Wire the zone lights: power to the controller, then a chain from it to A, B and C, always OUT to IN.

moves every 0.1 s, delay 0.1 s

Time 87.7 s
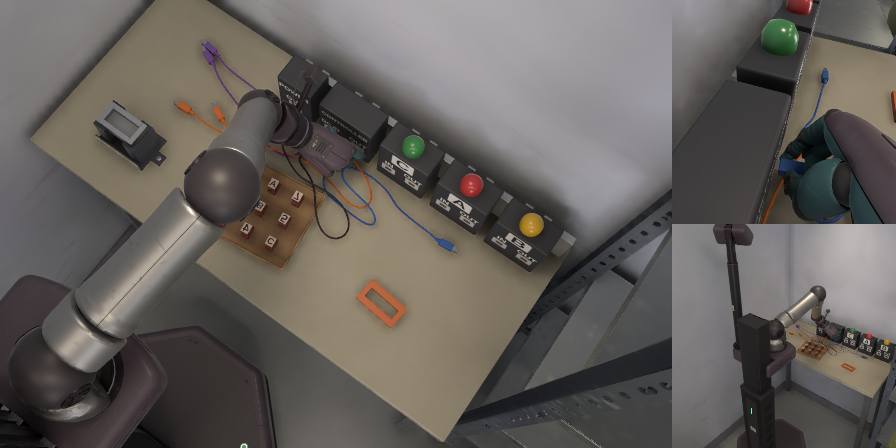C573 R509851397529589536576501435000t506551617i514573627m506545563r490543556l478542551e465740338

R501500495t507503499i505469492
R501500496t501505498i501492498
Rt497506497i498507499
Rt498504497i499509499
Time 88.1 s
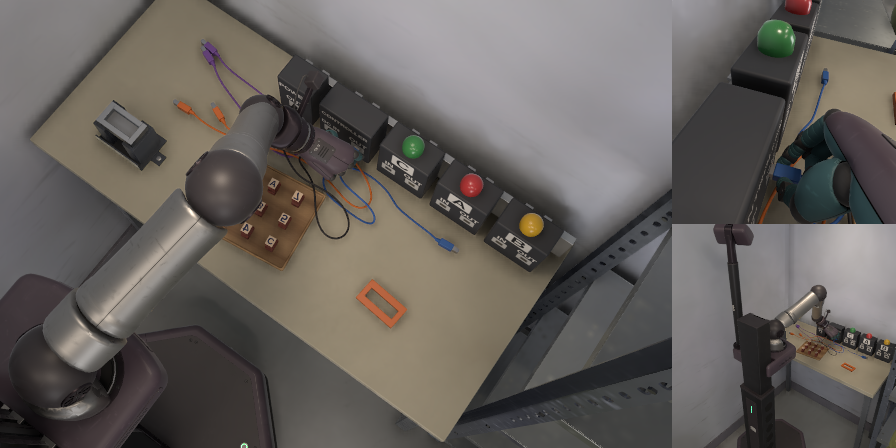C573 R509851396528588537577502436000t509544620i515568628m506545562r490543556l478542551e466739336

Rt499500498i499508499
Ri500505500
Ri500501500
hold
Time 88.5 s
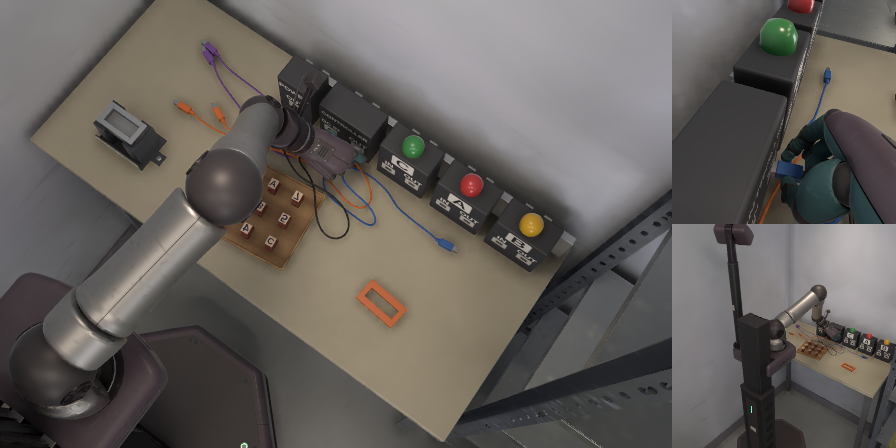C573 R509851396527588538578503437001t506545618i513578627m506545562r490543556l478542551e466738336

R500499499i500498500
hold
Rt500501500
R500499497
R500499495
R499499493
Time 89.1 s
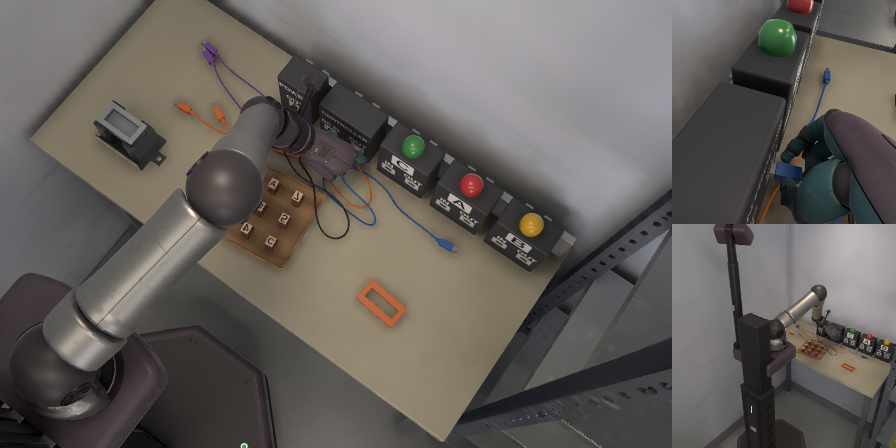C573 R509851396527588538578503437002t506544618i513576627m506545562r490543556l478542551e466738336

R499499491t500502499
R499500490
R500500490t500503498
R500500490t500505497
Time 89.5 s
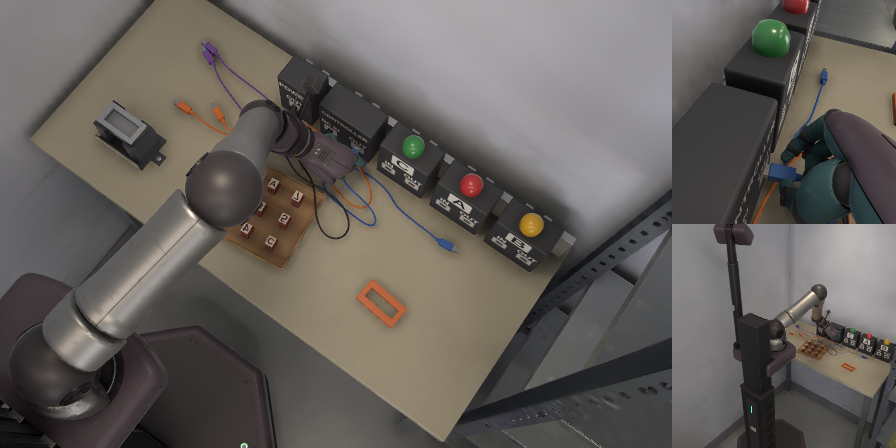C573 R509851394527588538578503437003t506542619i513576627m506545562r490543556l478542551e466737335

R500500491t500506497
Rt501508496
Rt501509496
Rt501510495
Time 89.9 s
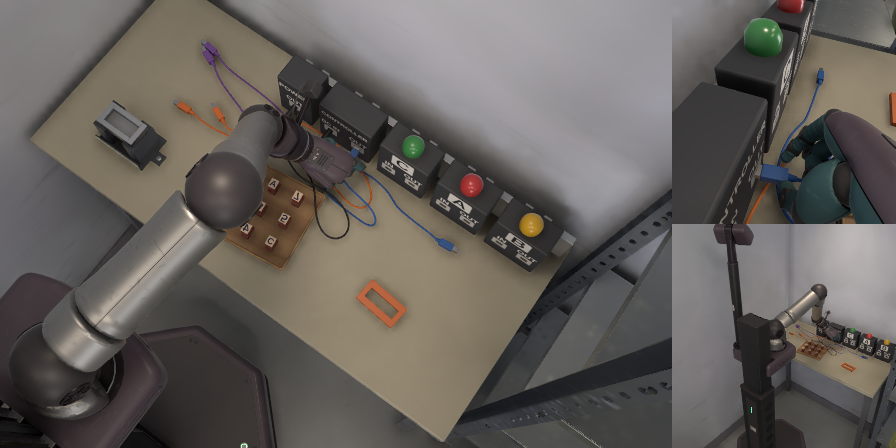C573 R508851392527588538578503437005t507541619i513576627m506545562r490543556l478542551e466736334

R502499496t508491505i502486499m500498512r500497510l501497509
Rt508488506
Rt507489505i502487499
Rt503494502i501491499m500501503
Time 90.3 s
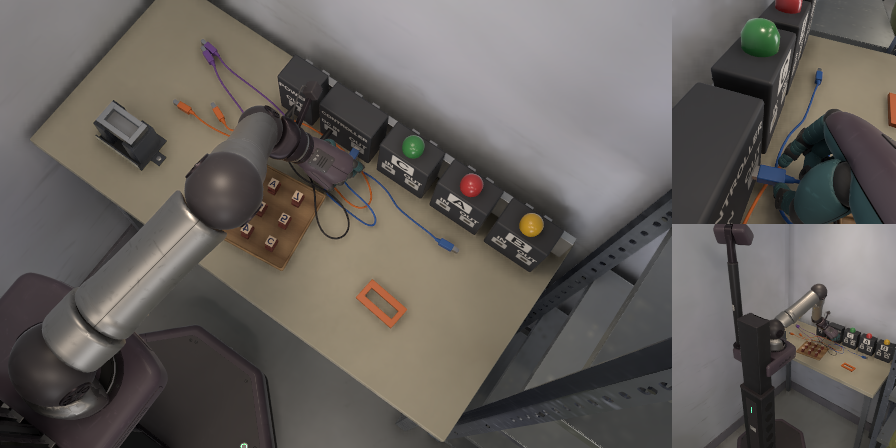C573 R509851391528588538578503437005t512534623i515567626m506543571r490541563l479539557e466736334

Ri501493500
Ri500494500
Rt500503499i500497499
Rt501508498i501494497m500500498r500500499l500501499
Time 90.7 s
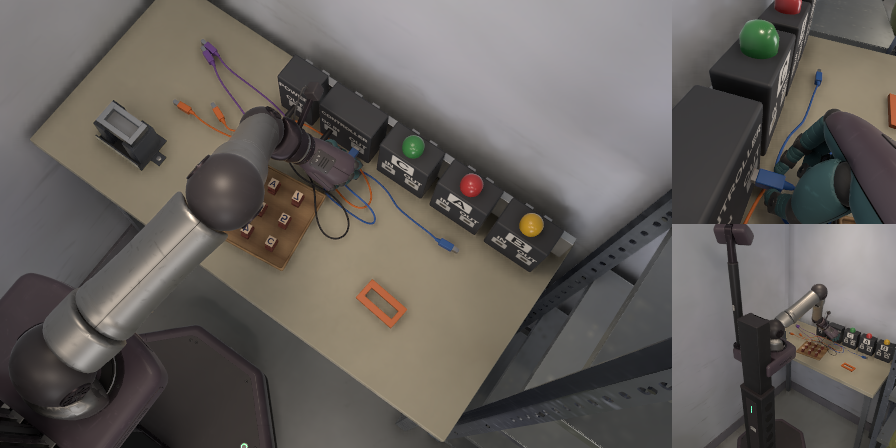C573 R509851391528588538578503437007t515529624i516558626m506543574r490540566l479539560e466736334

Rt501512497i502491496m500500497r500500497l501500497
Ri502490496m500500497
Rm500500497r500500497l501500497
Rm500500497r500500497l501500497
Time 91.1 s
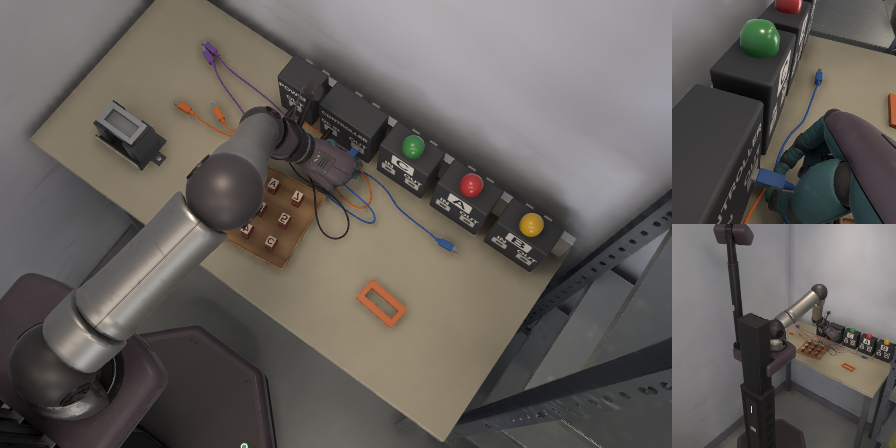C573 R509851391527588538578503437004t515532624i516557625m506544572r490540563l479539557e466736334

Rm500500497
Rm500500497r500500497l500500498
hold
Rm500500497r500501497l500501498
hold
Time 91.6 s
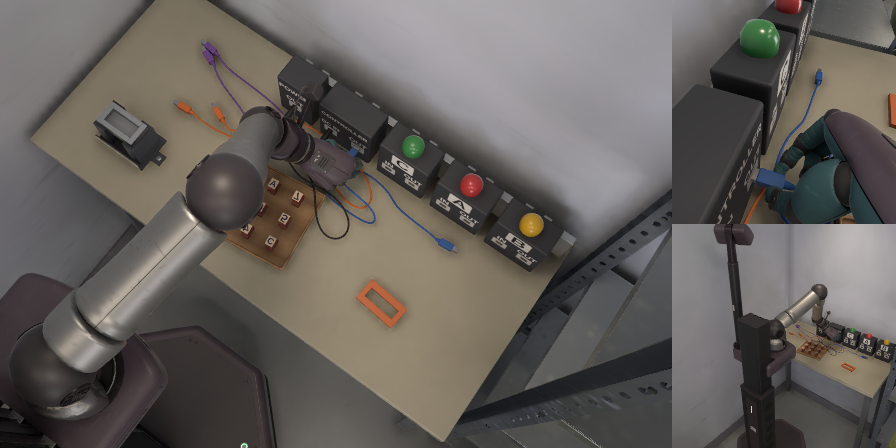C573 R509851391527588538578503437004t515532624i516557625m506544567r490540559l479539553e466736334

Rm500500497
Rm500500497r499501498l500501499
hold
hold
R500499500t502520493i503480491m500501501r500501500l500501500
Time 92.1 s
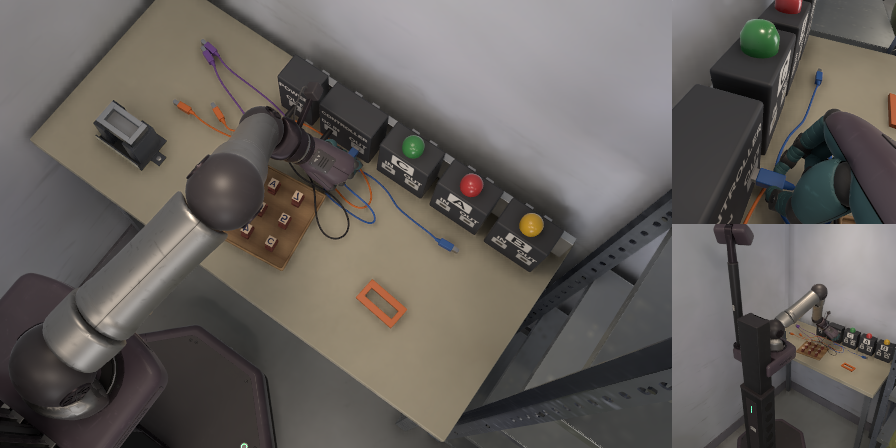C573 R509851391527588538578503437004t515532624i516557625m506544563r490542557l479541552e466736334

R500499502t504534485i506468482r500501501
R500499504t505540479i507462475r500501500
R501499506t506539479i506461474m500500499
R501499507
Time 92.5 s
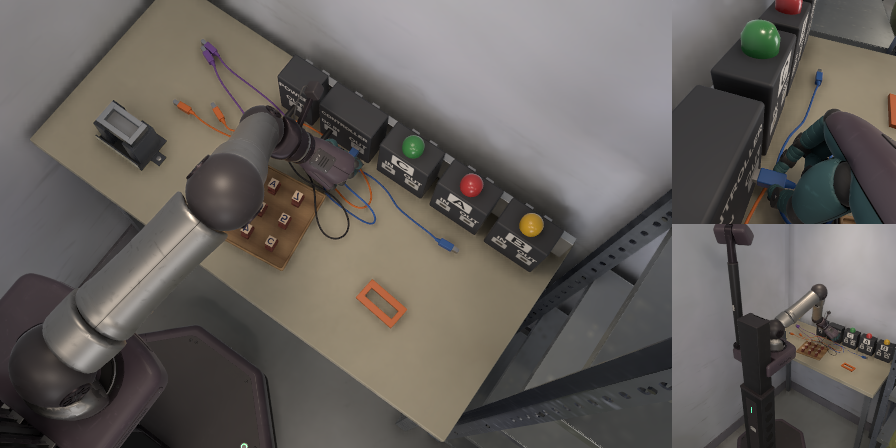C573 R509851391528588538577503437002t514534623i517557625m506545564r490543557l478542552e466736334

Rl500500499
R500499506t509537480i509459474r500501499
hold
R500500505
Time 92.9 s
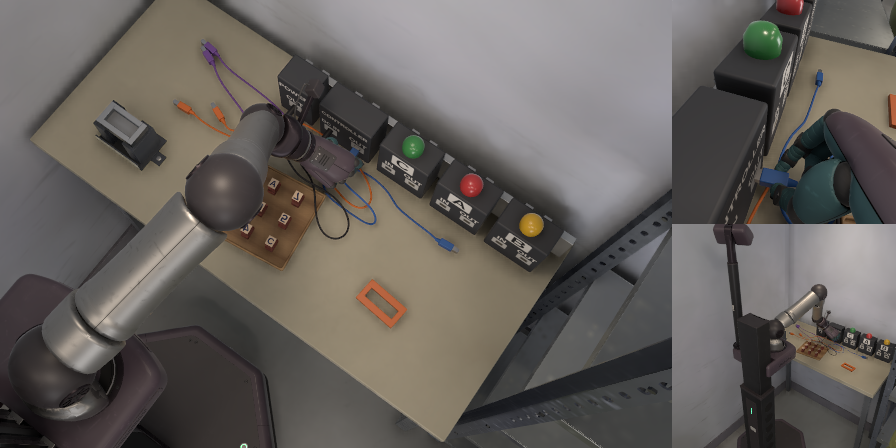C573 R509851392528589537577502437001t512536623i516559625m507545563r490543556l478542551e466737335

hold
hold
R500500506
R500500507
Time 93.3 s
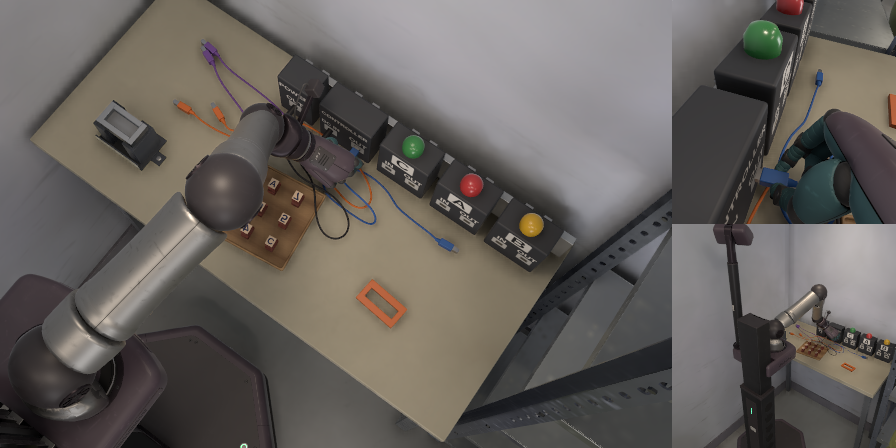C573 R509851392528589537577502437001t512536623i516559625m507545563r490543556l478542551e466737335

R500500509
R500500511
R501500513t510535481i510458473
R501500514t508536480i509458474
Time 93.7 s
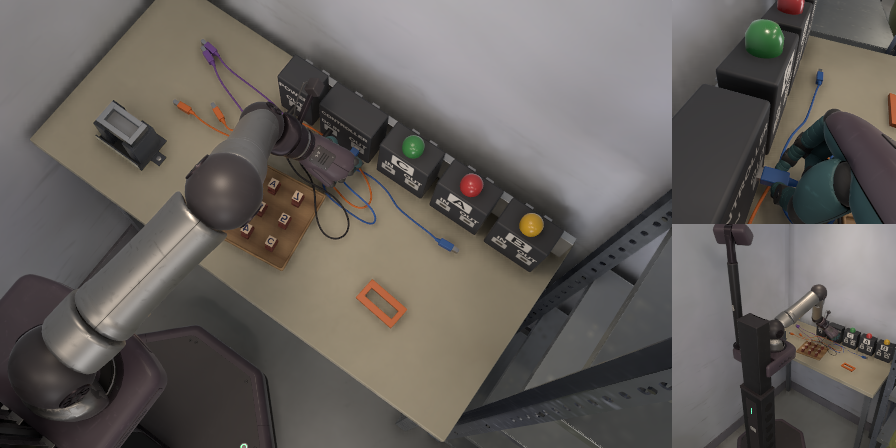C573 R509851393528589537577502436000t512537622i516560625m507545563r490543556l478542551e466737335

R502500514
R500500512
hold
hold
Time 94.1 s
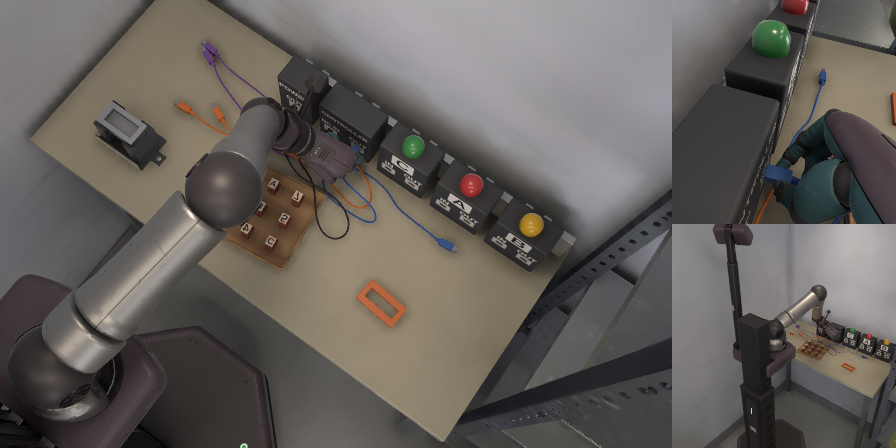C573 R509851394528589537577502436000t510541621i515563626m507545563r490543556l478542551e466738336

hold
R501500508
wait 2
R501500505e503502498
R501500502
R501499499
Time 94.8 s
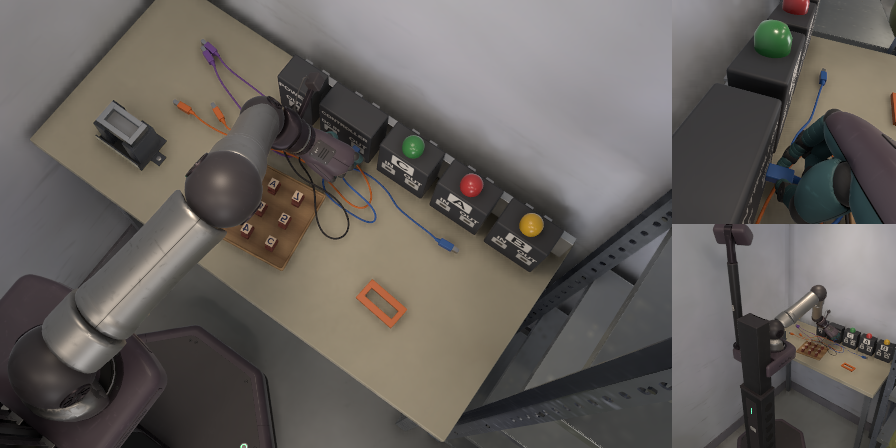C573 R509851395528589537577502436000t510541621i515564626m507545563r490543556l478542551e466739336

R500499497
R500499497
R500499497
R501499499
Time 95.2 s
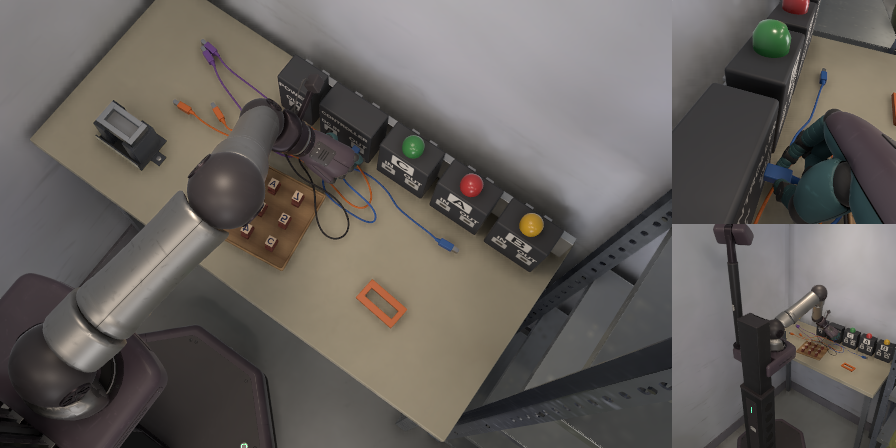C573 R509851394528589537577503437000t511541621i515564626m507545563r490543556l478542551e467738335

R502499500t506525488i507464483
R502499501t502509497i502487497
Rt500499500i500501500
Rt501498499i500504500
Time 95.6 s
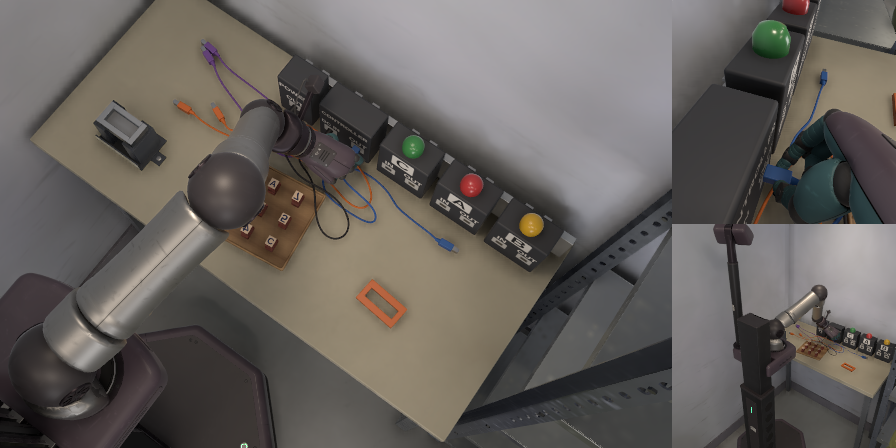C573 R510851394528588538577503437000t511539622i515563626m507545563r490543556l478542551e467738335

Rt501496499i500506499
Rt503490501i500506499m500501503r500498503l500499504
Rt504489503i500502500m500500506r500499503l500499503
Rt503492503i500499500r500498506l501498506
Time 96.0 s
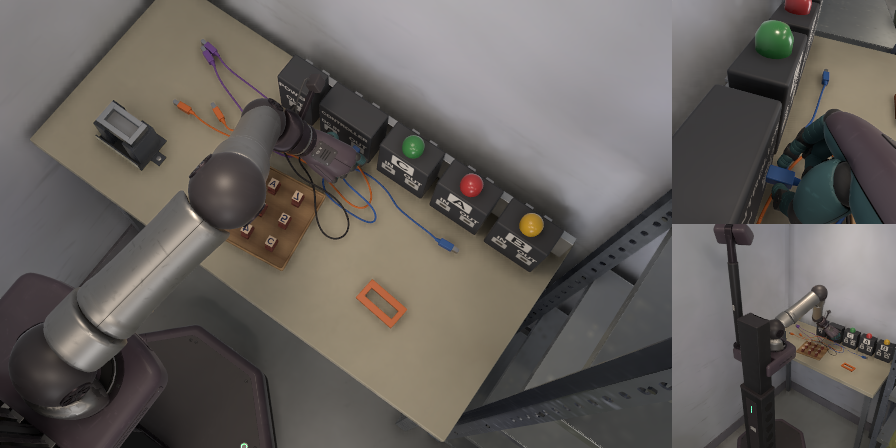C573 R510851395527588538578503437008t512534622i515569625m506545564r490543557l478541551e467738335

Rm500500506r500499503l500500503
Rl500501503
Rr500500502l500500502
Rm500500502l501500502
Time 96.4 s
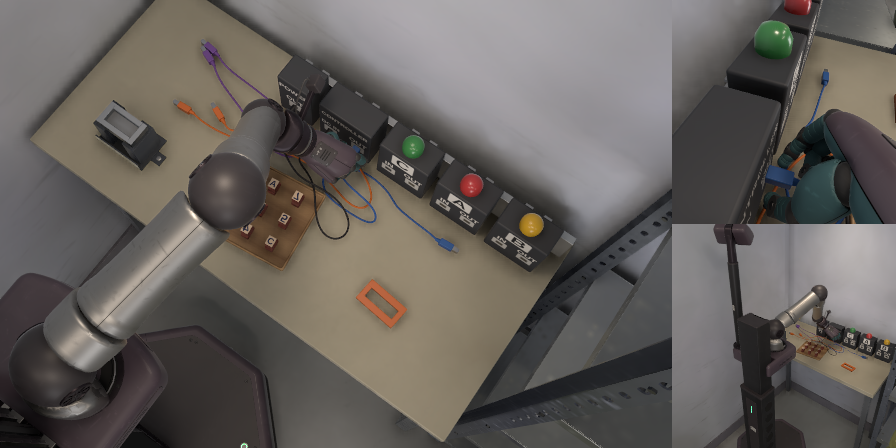C573 R510851395527588538578503437015t515526624i515568625m507545571r490541562l478540556e467738335

R499499498r500500502
R498497497r500500502l501500501
R497494495m500499501r500500502l500499501
R494488492
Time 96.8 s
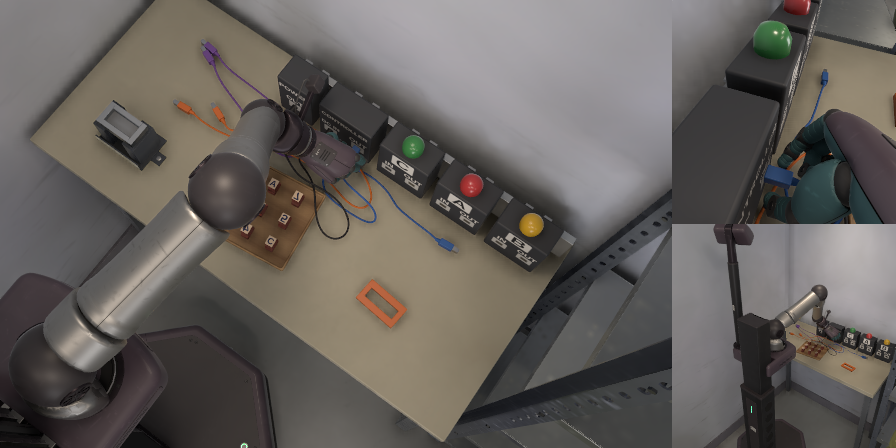C573 R510851394527588538578503437015t515526624i515568625m507545573r490541564l479540559e467738335

R492483488m500499501r500499501l500499501
R492479482502502498500r500499501
R495478477504504496500t500497500i499502500
R503483473508508492500
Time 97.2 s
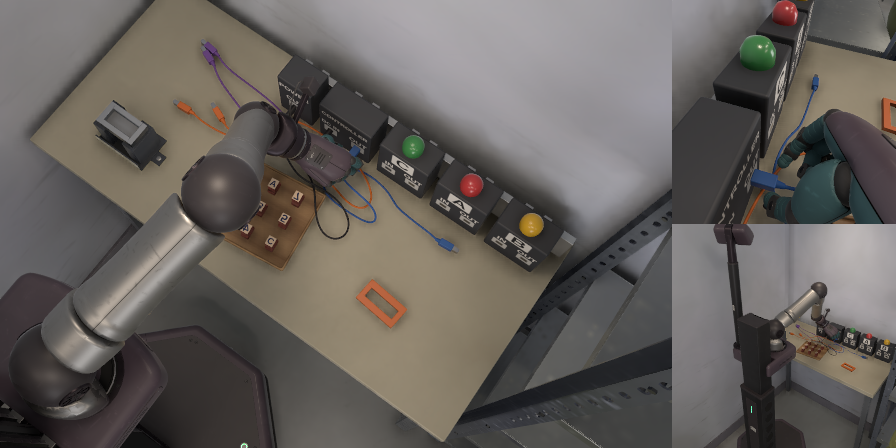C573 R507845390529588538577503436015t515526624i515568625m507543574r490540566l478539560e466733332

R513489470511512489500i500502500
R525499467513516486500
R535506466513519485500
R542510464510521487500
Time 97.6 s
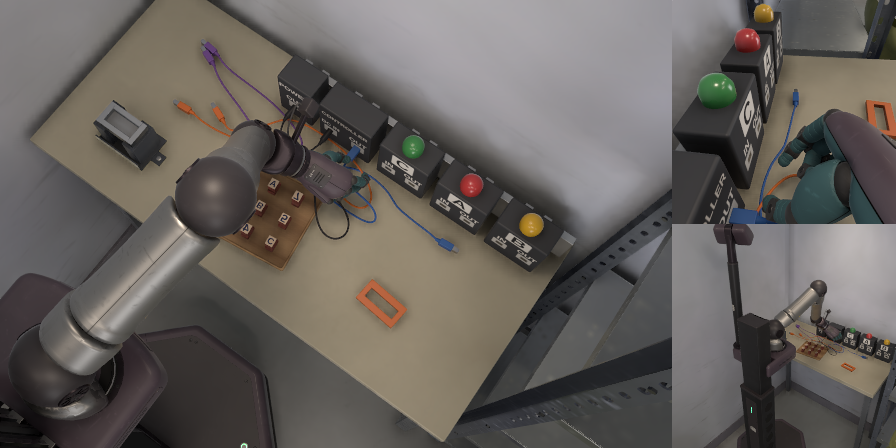C573 R513842381544578543568502427019t514523625i515570625m507543574r490540566l478539560e465729330

R546511464507523489500
R549511462503524494500
R551512462500525499500e521527490
R552511463497525505500
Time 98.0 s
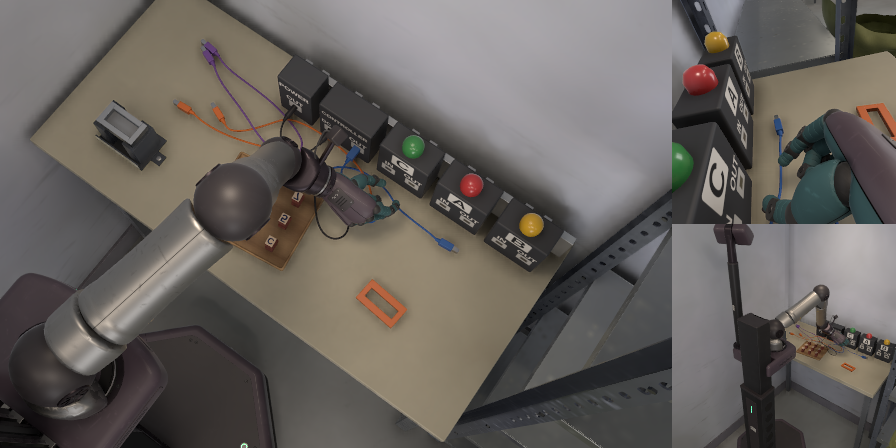C573 R529845369563570535548501412019t514523625i515570625m507543574r490540566l478539560e469736330

R552510464495524511500
R548508467495521514500
R541506471496518516500
R531505479497514514500
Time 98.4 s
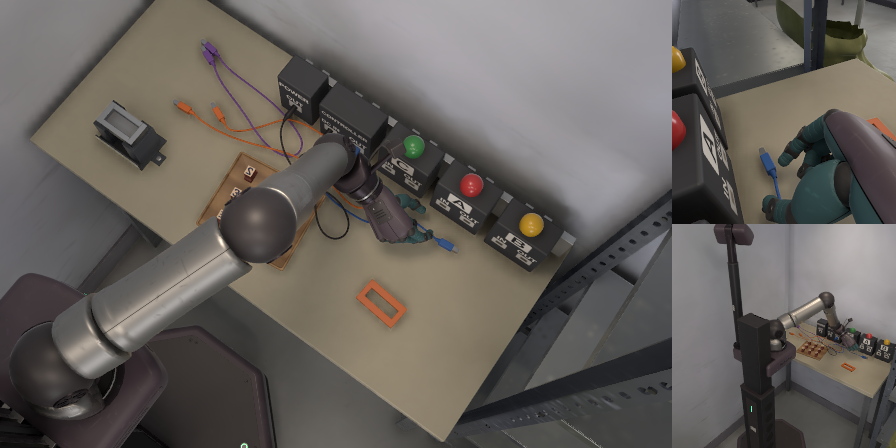C573 R545849358561578515523500403019t514523625i515570625m507543574r490540566l478539560e476745325

R522503485498510510500
R512501491499506506500
R505500496
hold
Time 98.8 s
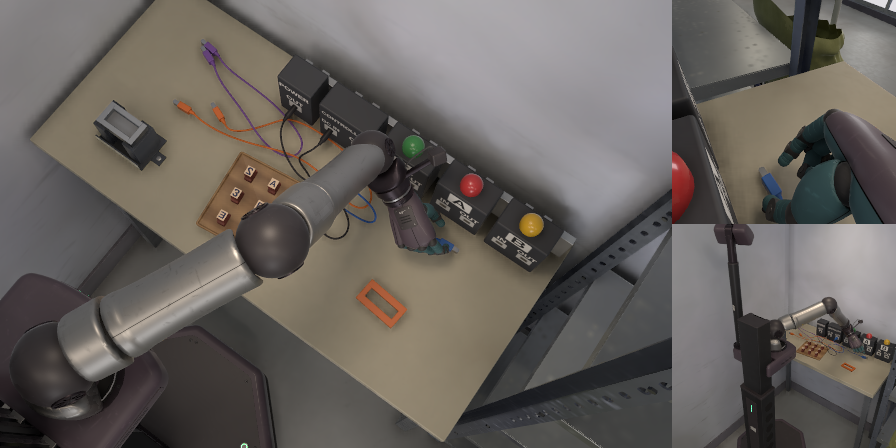C573 R552851353553585506512500401019t514523625i515570625m507543574r490540566l478539560e480751322

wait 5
R499499500
hold
hold
R500503498
R501508497
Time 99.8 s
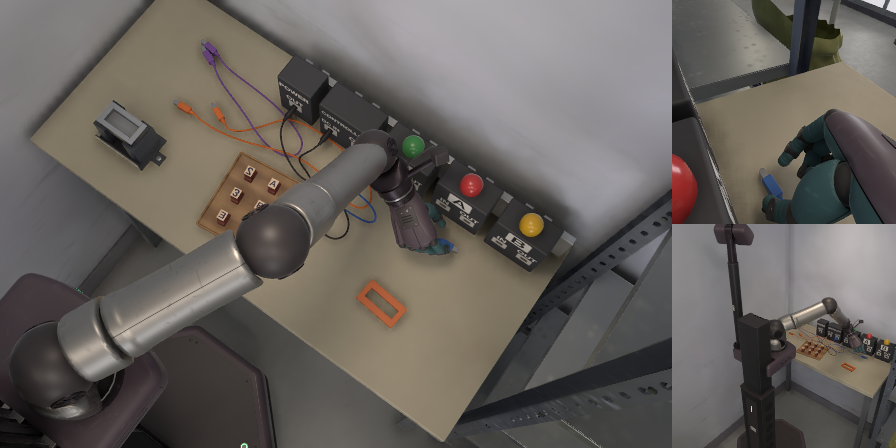C573 R552851353553585506511500401019t514523625i515570625m507543574r490540566l478539560e481752322

R503516495
R504521494
R504522495
R503519497
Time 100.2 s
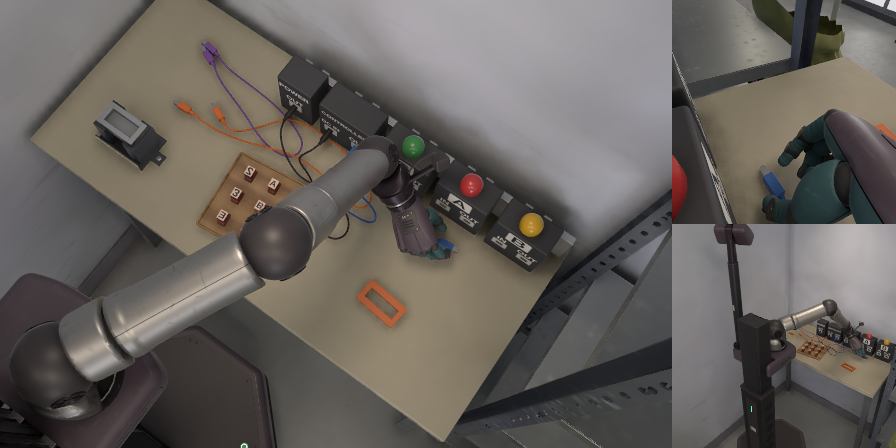C573 R553856351553585506511500401019t514523625i515570625m507543574r490540566l478539560e481755322

R501514499
R500510499
hold
hold
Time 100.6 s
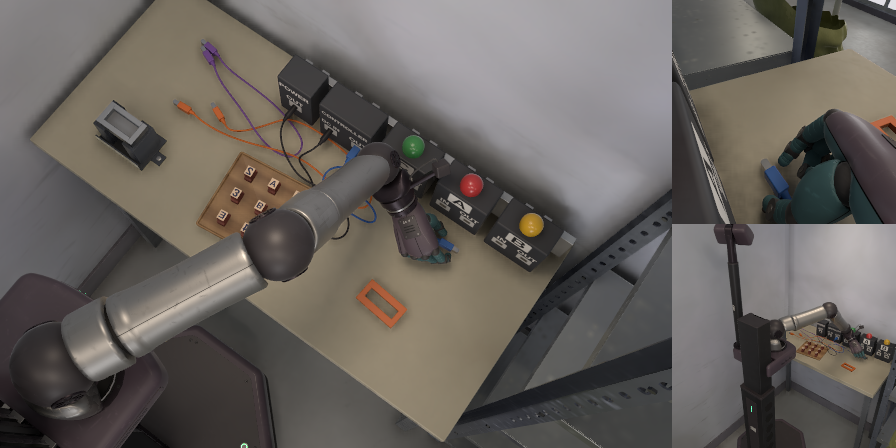C573 R554861351553585506511500401019t514523625i515570625m507543574r490540566l478539560e482760323

hold
Rt501506500i500495500
hold
Rt500506500i499495500
Rt500505500i500495500
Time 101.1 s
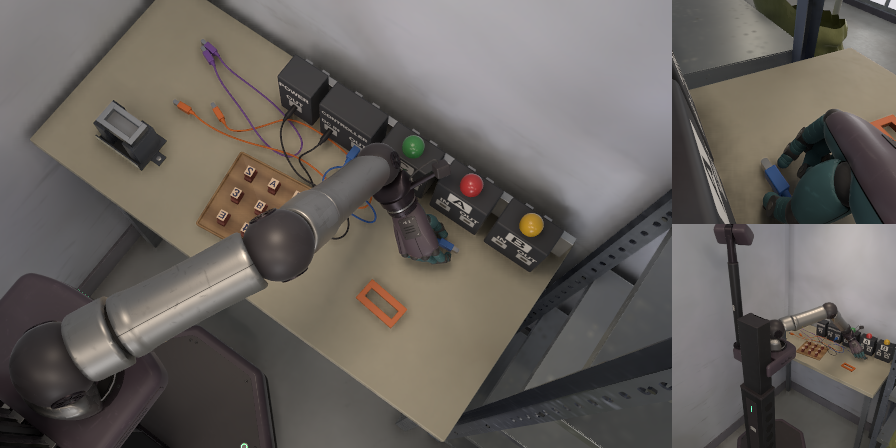C573 R554861351553585506512500401013t515527625i515567626m507543574r490540566l478539560e482760323

Rt499504500i500495500
Rt500504500i501494500
Rt500505500i501494500
Rt500502499i500498499
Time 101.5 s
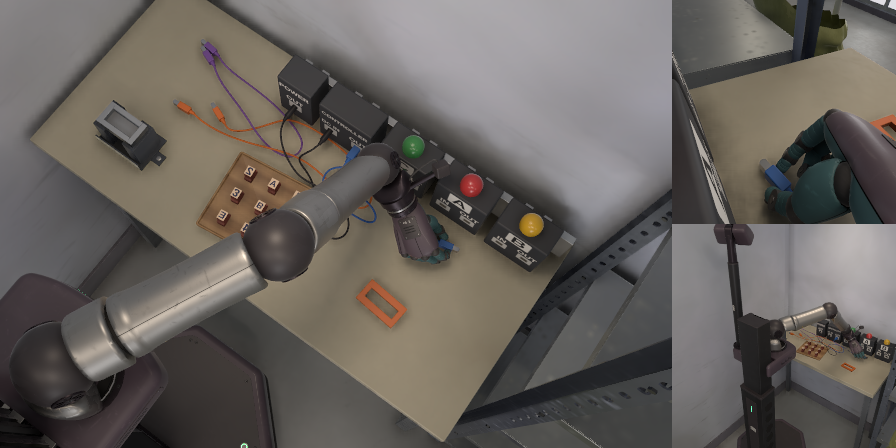C573 R554861351553585506512500401006t515531625i515562626m507543574r490540566l478539560e482760323

Rt500506498i501495498m500500499r500500499l501500499
Rt500510496i501491496m500500497r500500497l501500497
Rt500506498i501494498
Rt501503499i501496499m500500497r500500497l501500497
